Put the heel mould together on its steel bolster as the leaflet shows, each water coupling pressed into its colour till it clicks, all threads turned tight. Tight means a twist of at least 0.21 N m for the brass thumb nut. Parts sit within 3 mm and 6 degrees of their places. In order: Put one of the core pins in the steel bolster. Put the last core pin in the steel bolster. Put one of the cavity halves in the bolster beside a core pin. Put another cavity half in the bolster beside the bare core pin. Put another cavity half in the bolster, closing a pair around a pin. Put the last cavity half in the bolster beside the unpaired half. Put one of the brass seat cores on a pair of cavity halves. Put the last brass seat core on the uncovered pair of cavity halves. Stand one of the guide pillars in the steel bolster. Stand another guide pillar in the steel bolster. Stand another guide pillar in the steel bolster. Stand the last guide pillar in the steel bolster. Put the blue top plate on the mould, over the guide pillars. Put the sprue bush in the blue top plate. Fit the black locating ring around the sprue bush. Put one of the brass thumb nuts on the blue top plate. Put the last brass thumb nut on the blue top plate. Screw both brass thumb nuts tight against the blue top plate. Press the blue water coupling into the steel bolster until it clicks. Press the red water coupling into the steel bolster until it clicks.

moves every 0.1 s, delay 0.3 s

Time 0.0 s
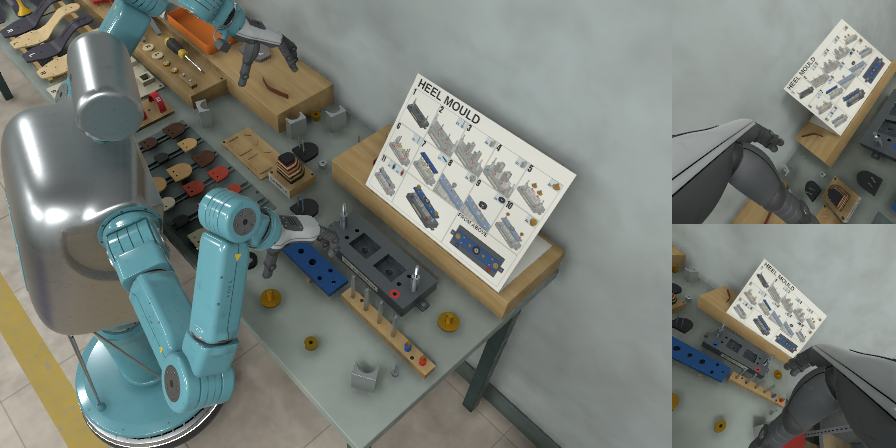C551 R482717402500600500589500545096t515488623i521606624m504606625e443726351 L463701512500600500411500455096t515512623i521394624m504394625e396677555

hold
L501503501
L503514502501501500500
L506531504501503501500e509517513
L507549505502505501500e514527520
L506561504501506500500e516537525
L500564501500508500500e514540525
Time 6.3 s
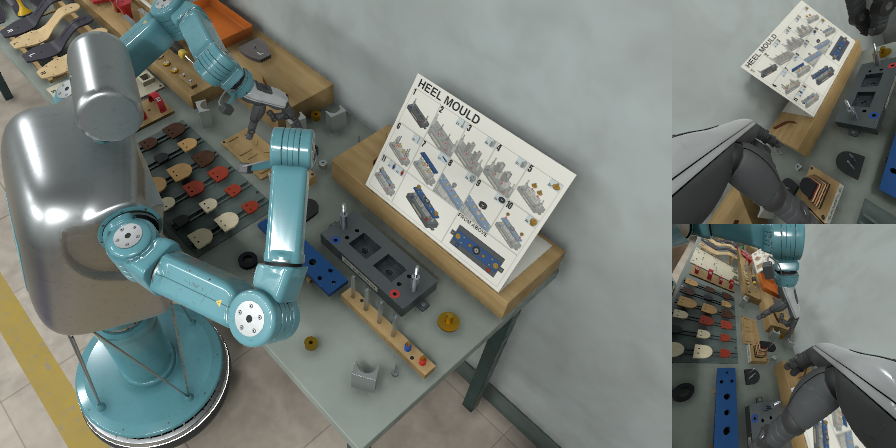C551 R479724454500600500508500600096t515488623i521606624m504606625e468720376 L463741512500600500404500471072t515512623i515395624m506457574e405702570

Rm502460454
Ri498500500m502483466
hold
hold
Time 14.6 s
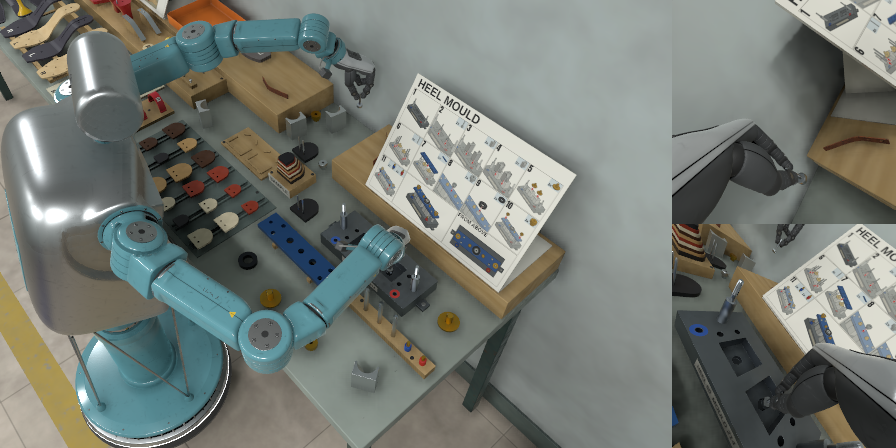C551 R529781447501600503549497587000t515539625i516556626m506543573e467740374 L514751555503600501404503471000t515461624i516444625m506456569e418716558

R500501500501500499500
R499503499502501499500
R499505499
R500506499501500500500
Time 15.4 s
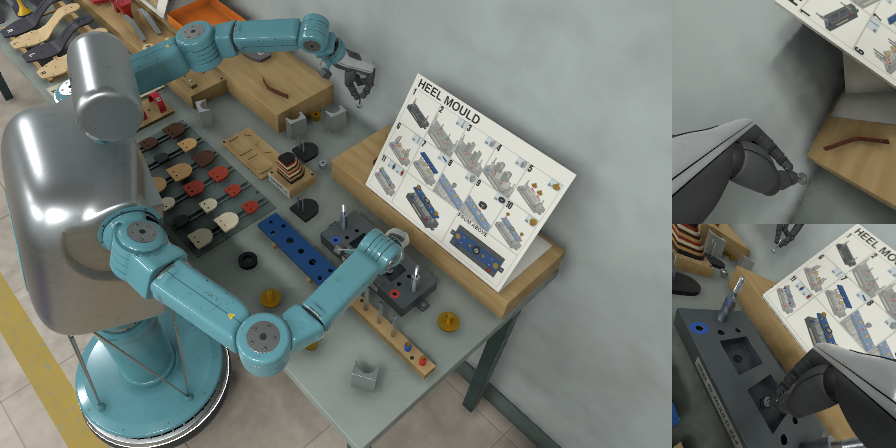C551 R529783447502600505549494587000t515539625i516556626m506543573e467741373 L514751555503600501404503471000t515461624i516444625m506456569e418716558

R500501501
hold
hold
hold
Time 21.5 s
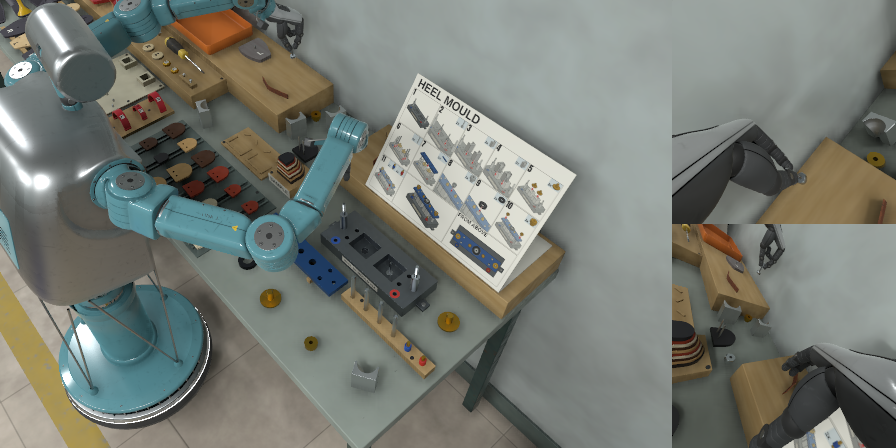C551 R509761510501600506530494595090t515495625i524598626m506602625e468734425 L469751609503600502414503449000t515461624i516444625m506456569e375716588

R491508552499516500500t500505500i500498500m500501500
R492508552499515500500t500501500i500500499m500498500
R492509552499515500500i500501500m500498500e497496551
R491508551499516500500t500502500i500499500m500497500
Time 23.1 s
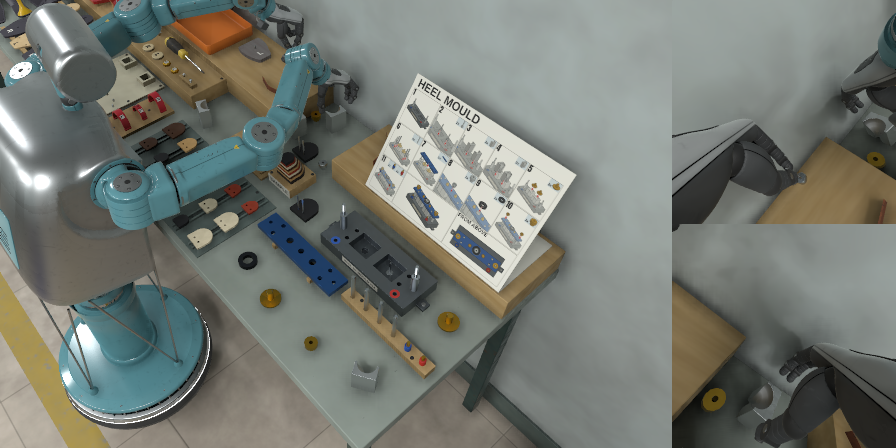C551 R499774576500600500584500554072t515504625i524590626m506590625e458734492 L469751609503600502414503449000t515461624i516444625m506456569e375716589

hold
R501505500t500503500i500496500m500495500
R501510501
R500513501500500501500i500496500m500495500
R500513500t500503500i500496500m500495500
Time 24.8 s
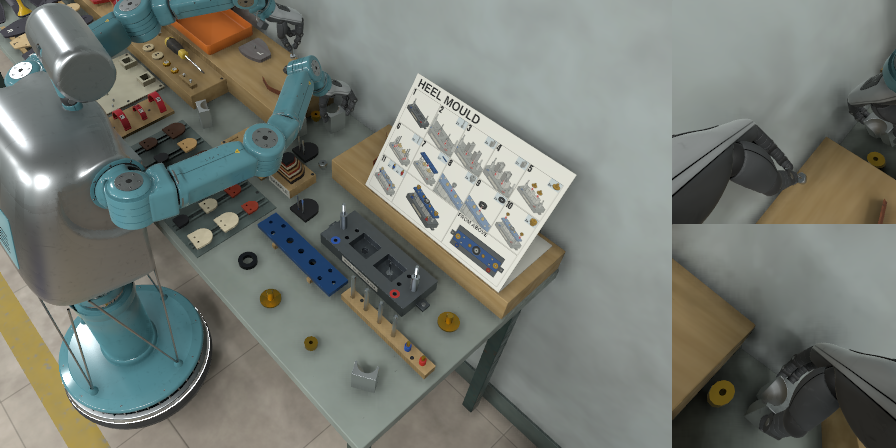C551 R499783576500600500584500554049t515513625i524575626m506578625e458738492 L469751609503600502414503449000t515461624i516444625m506456569e375716589

Rm500490497
Rt502528494i498484497m500488497
R500500500
Rm499488497
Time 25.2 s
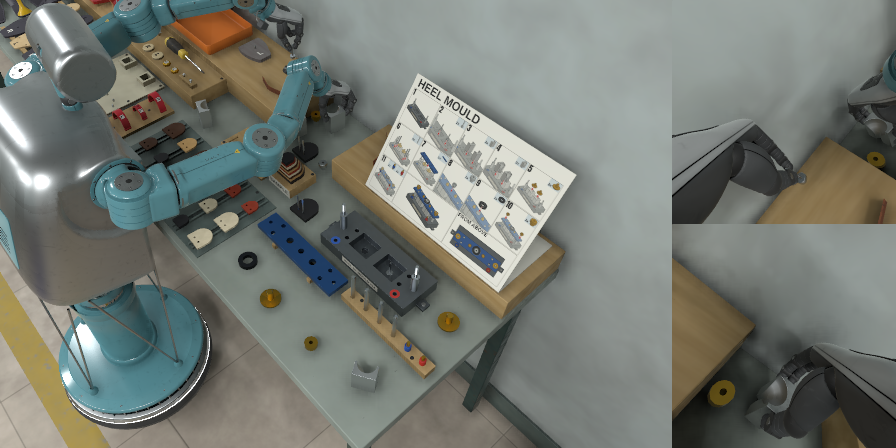C551 R499783576499600500584500555045t515515624i524574625m506575625e458738492 L469751609503600502414503449000t515461624i516444625m506456569e375716589

R500493499
R499481497500499500500e504489495
R495468490e511482485
R488460478500497500500e518484472
R483460467500496500500e522487461
R480464460500496500500
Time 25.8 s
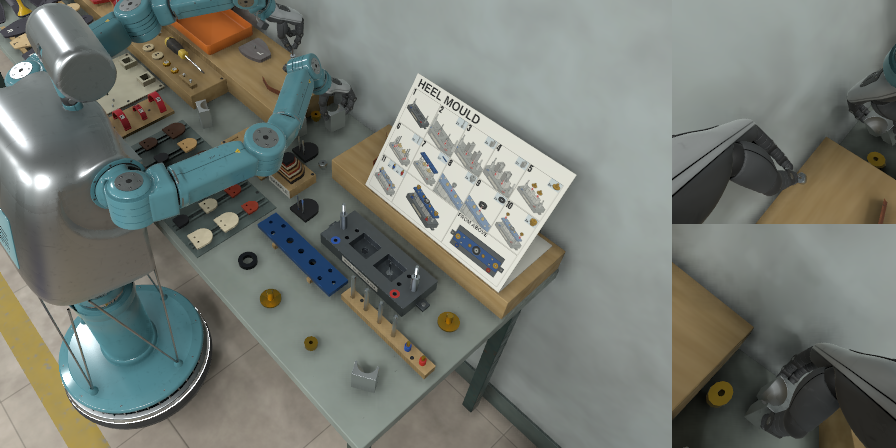C551 R499780576500600500584500555044t515515624i523574626m506574625e458737492 L469751609503600502414503449000t515461624i516444625m506456569e375716589

R478469456500495501500
R477470455500495501500
R477470455499495501500
R477470455499495501500e507488462
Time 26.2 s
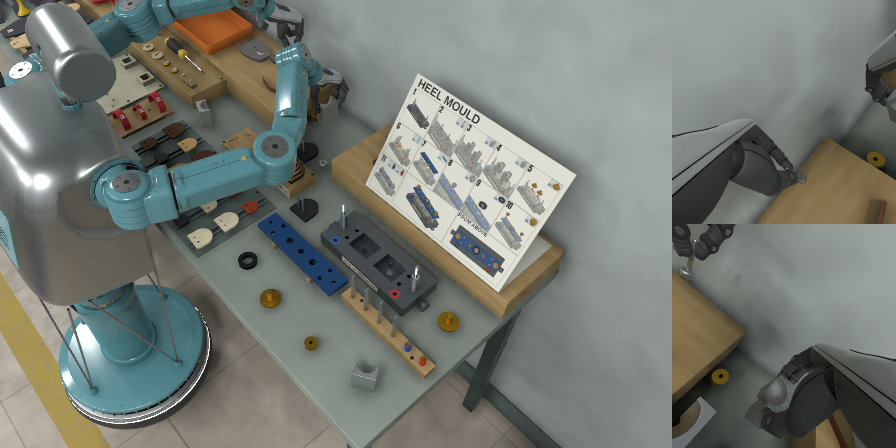C551 R492765564501600501581499559044t515515624i523574626m506574625e467731477 L469751609503600502414503449000t515461624i516444625m506456569e375716589

R477470455499495501500e505487462
R478470455499495501500e503488463
R477470456499495501500e501489465
R477470456499495500500e499489466
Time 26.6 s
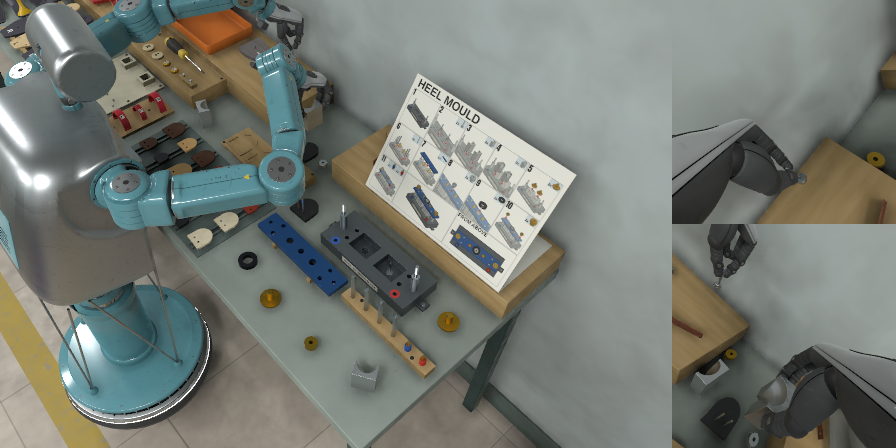C551 R482752545500600501576499565044t515515624i523574626m506574625e471727459 L469751609503600502414503449000t515461624i516444625m506456569e375716588

R477470455500495500500t504528494e497489466
R477470455500495501500e495488467
R477472456499495501500
R477473456499495501500
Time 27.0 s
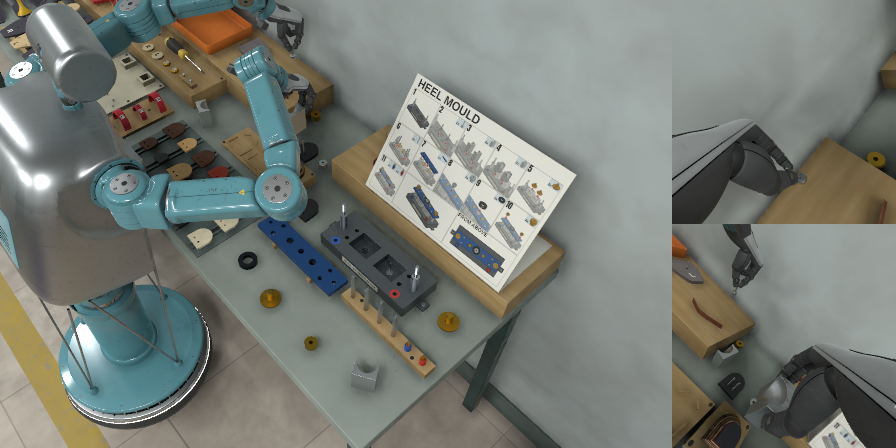C551 R472740526500600501571499570044t515515624i523574626m506574625e471723444 L469751609503600502414503449000t515461624i516444625m506456569e375716589

R481483463499496501500
R488498476499497501500
R494506488
hold
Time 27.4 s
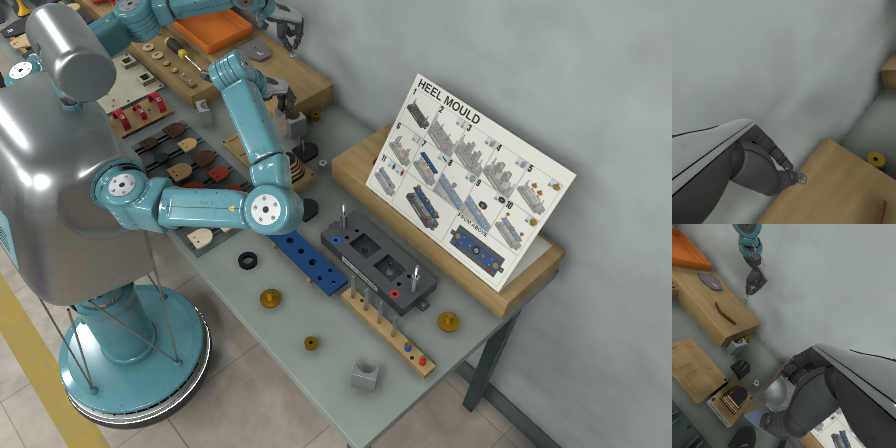C551 R462729508500600501566499575044t516515625i523574626m506574625e469718430 L469751609503600502414503449000t515461624i516444625m506456569e375716589

R499500499500500500500
hold
Rt501528494
B499498500
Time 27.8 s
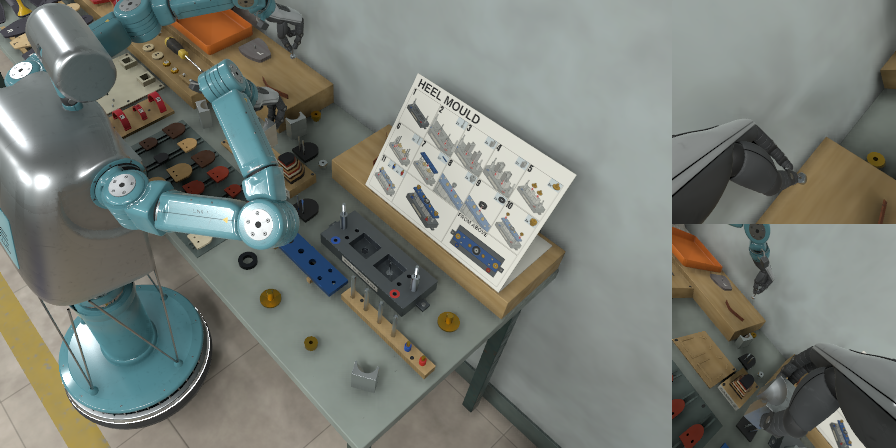C551 R459729501500600500564500577044t516515625i523574626m506574625e467719424 L469751609503600502414503449000t515461624i516444625m506456569e375716589

B498491500
B495482500
B493472500
B490464500
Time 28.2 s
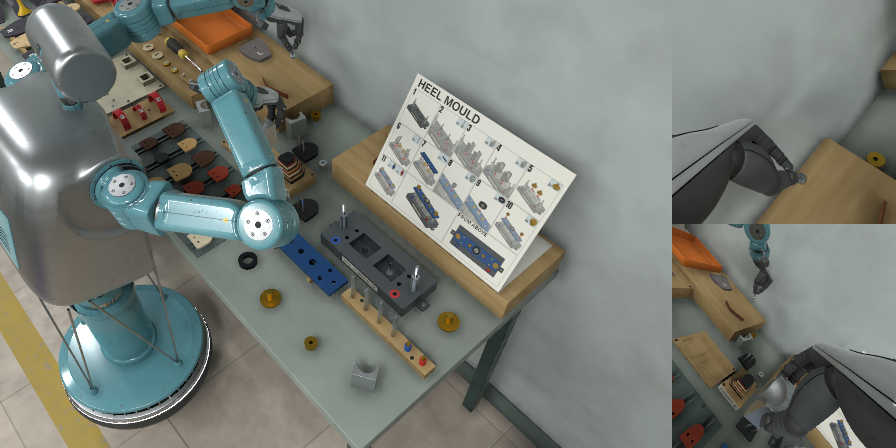C551 R459729501500600500564500577044t515515624i523574626m506574625e467719424 L469751609503600502414503449000t515461624i516444625m506456569e375716588

B488456500
B486450501
B485444501
B484440500
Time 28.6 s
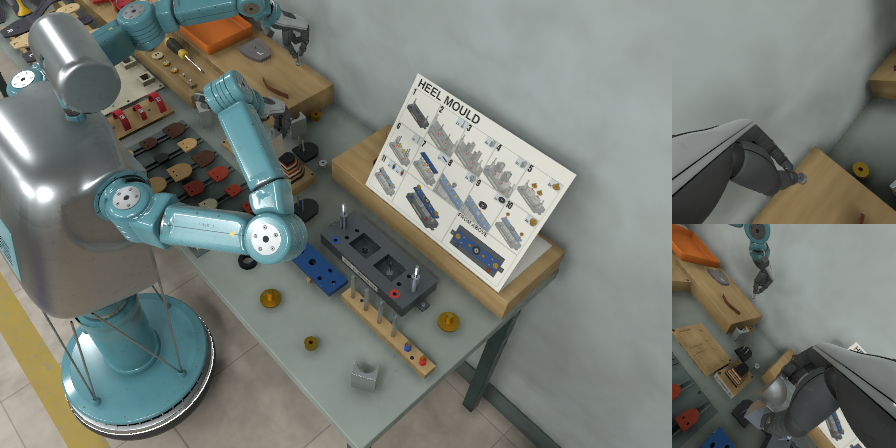C551 R464729491500600500564500577044t515515624i523574626m506574625e472719414 L474751599503600502414503449000t515461624i516444625m506456569e380716578

B483436500
B483435501
B482435501
B482436500
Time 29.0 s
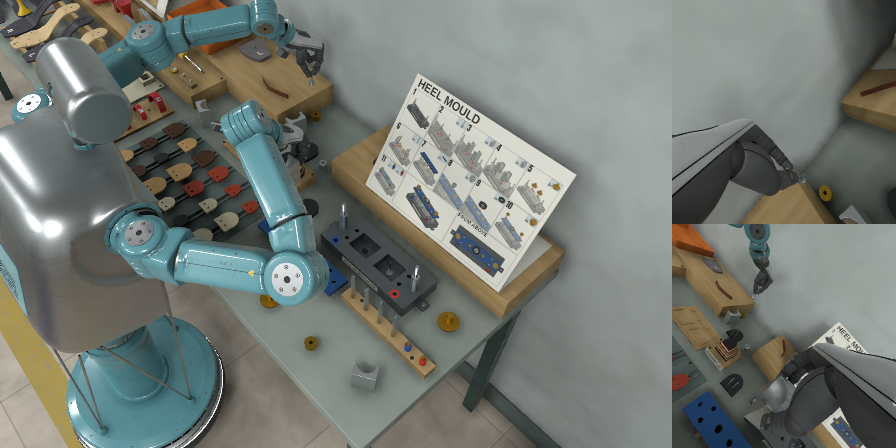C551 R474729468500600500564500577044t515515624i523574626m506574625e483719391 L484751576503600502414503449000t515461624i516444625m506456569e390716556

B483438500
B485441501
B486446501
B487453500
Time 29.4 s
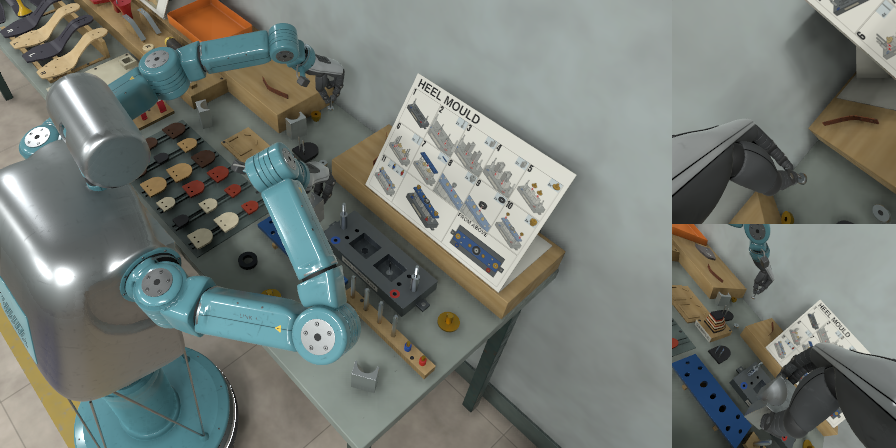C551 R487729441500600500564500577044t515515624i523574626m506574625e496719365 L497751550503600502414503449000t515461624i516444625m506456569e403716529

B489461500
B491468500
B494477500
B497486500
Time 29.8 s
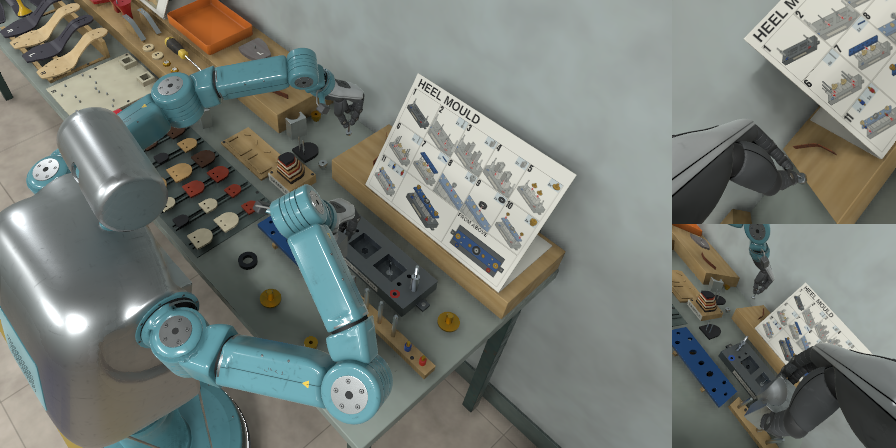C551 R498729419500600500563500577044t515515624i523574626m506574625e507719343 L508751527503600502414503448000t515461624i516444625m506456569e414716506

hold
hold
hold
hold
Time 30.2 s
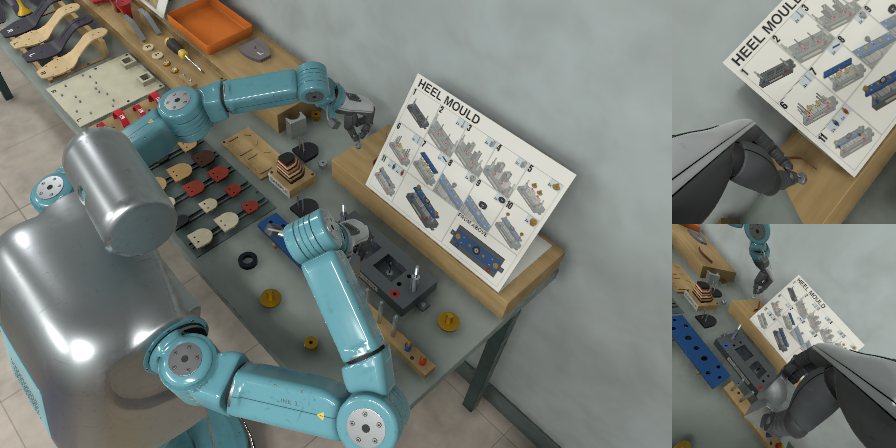C551 R503729409500600500563500577044t515515624i523574626m506574625e512719333 L512751517503600502414504448000t515461624i516444625m506456569e419716496

hold
hold
hold
L501505487500501500500
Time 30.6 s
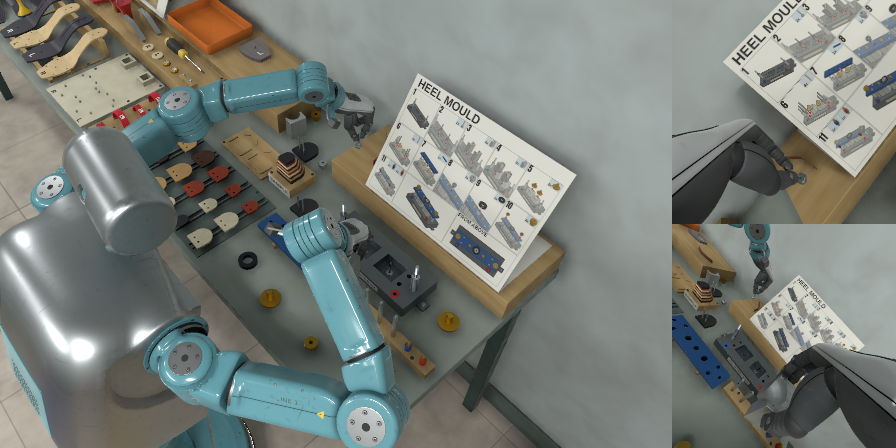C551 R503729409500600500563500577044t515515624i523574626m506574625e512719333 L512751518503600502414503448000t515461624i516444625m506456569e418716497

L502510472500503500500
L503515460500504500500
L503518454500504500500
L503520450499505500500
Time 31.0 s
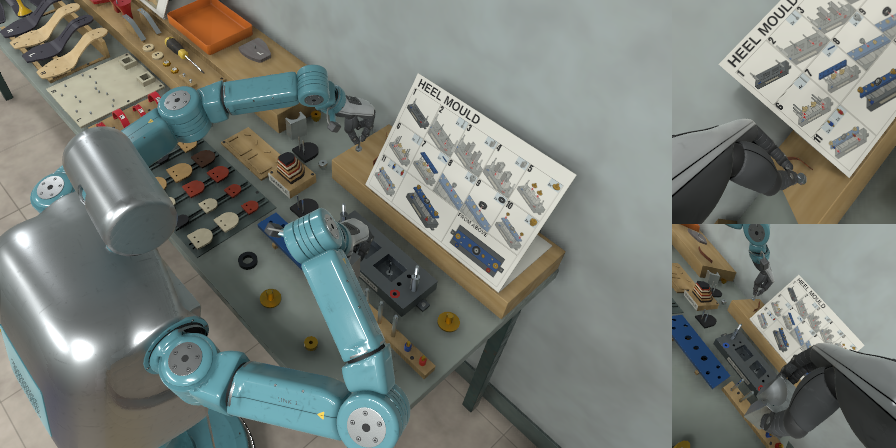C551 R503729409500600500563500577044t515515624i523574626m506574625e512719333 L513752514503600502414503449000t515461624i516444625m506456569e418716497

L503520449499505500500e506504495
L503519449500505500500
L504518449500505500500
L504520450499505500500
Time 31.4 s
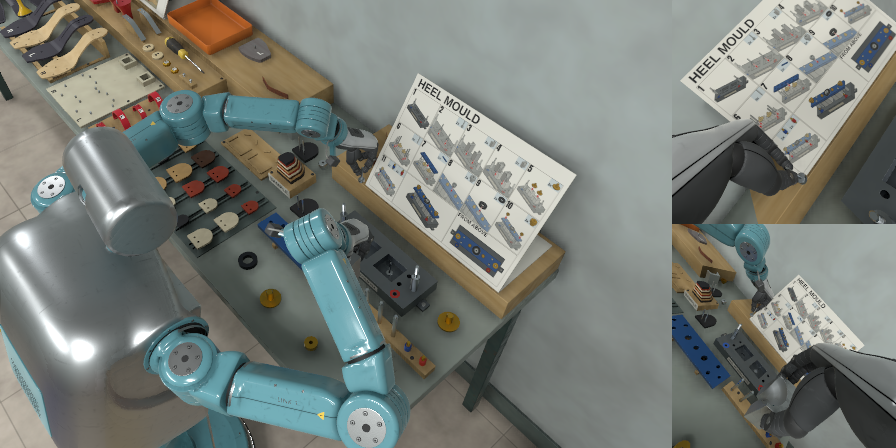C551 R503729409500600500563500577044t515515624i523574626m506574625e512719333 L514760494503600502411504455000t515461624i516444625m506456569e418719498

L503522452499505500500
L502527462500504500500
L502530475500503500500
L501527487e504521495
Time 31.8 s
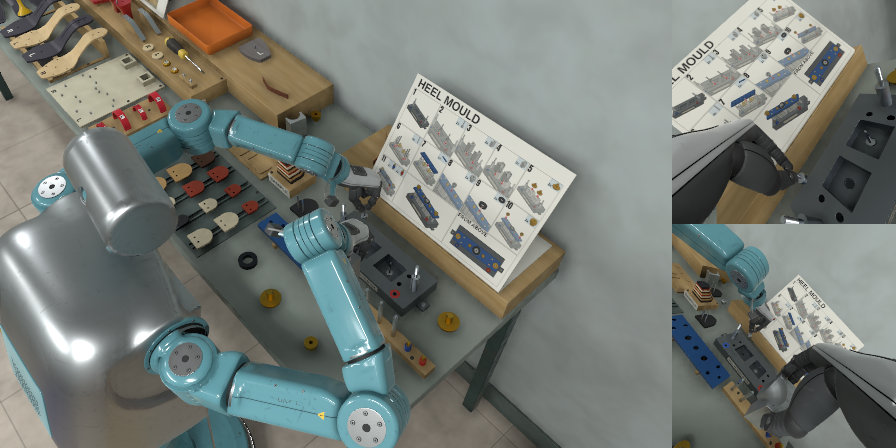C551 R503729409500600500563500577044t515515624i523574626m506574625e512719333 L515768473503600501408504462000t515461624i516444625m506456569e422721493

L500520496
L499511500
hold
hold
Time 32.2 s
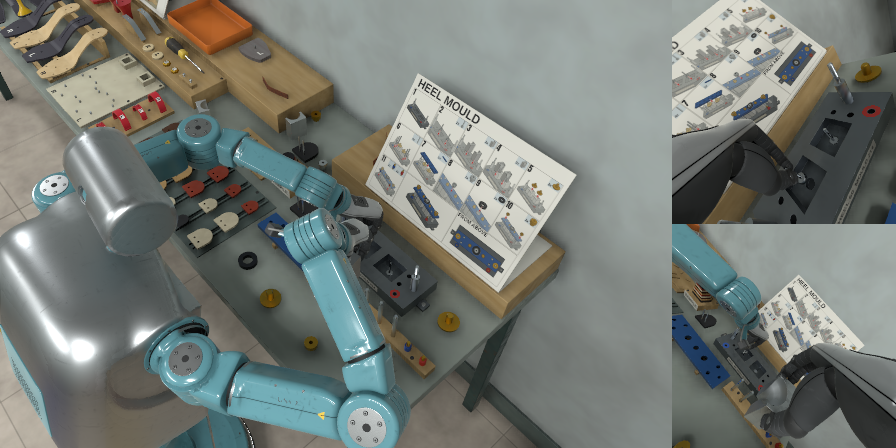C551 R503729409500600500563500577044t515515624i523574626m506574625e512719333 L515780463503600501406503465000t515461624i516444625m506456569e426728489

hold
hold
hold
hold
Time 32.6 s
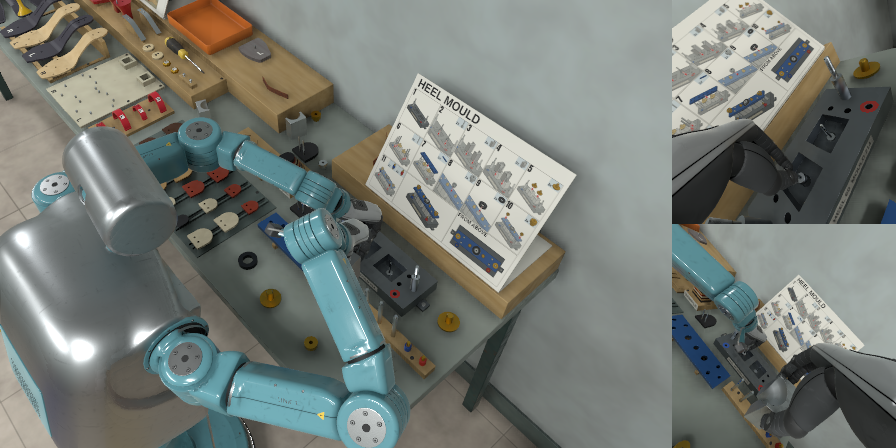C551 R503729409500600500563500577044t515515624i523574626m506574625e512719333 L515781463503600501406503465000t515461624i516444625m506456569e426731489

L499502500501500498500
L499505500501500496500
L499507500
L499507500
L500506499
L500504500
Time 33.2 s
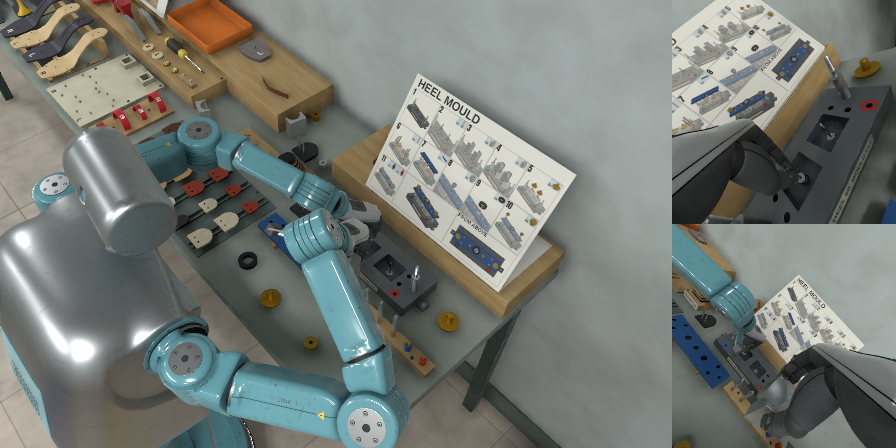C551 R503729409500600500563500577044t515515624i523574626m506574625e512719333 L515782463506600502407506465000t515461624i516444625m506456569e425731490

L500503500
L499503500
hold
hold
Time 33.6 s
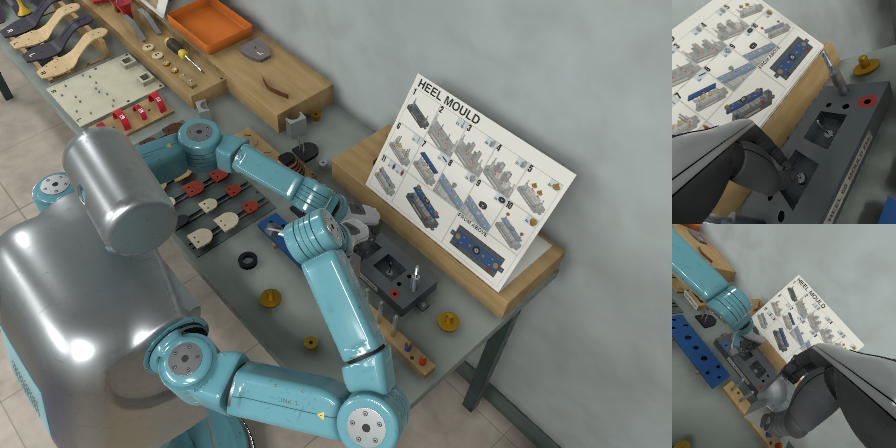C551 R503729409500600500563500577044t515515624i523574626m506574625e512719333 L515785463507600502407507465000t515461624i516444625m506456569e425733490

hold
hold
hold
L500499500t500498500i500502500
